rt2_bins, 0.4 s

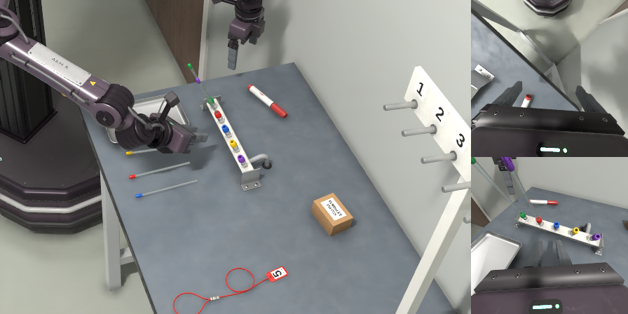R 661 -261 74, 32 78 -54, 94 -30 13, 26. L 611 68 63, 0 0 -100, 0 100 0, 110. Camera 1219 -1392 1409, -25 62 -74, 88 46 9

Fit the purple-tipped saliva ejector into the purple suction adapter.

0 124 143 167 117 98 201 195 128 128 128 128 128 128 0
